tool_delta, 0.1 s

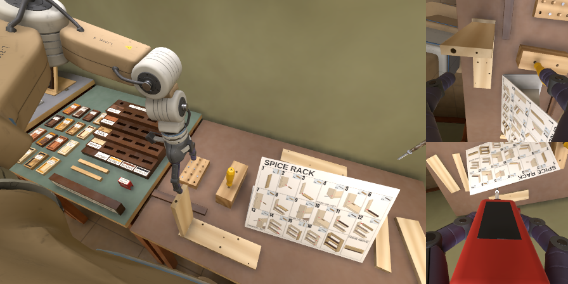R 351 175 215, 13 97 22, -80 -3 60, 34, tips 0 -25 145, 0 26 146. L -76 500 332, 8 100 -3, 26 1 96, 100, tips 0 59 146, 0 -58 147. Base. Camera 828, 0 74 67, 100 0 0

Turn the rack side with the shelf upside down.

R500500499500500500486t500539479i500446464 L486495499500500521499t500501500i500500500 B500500500
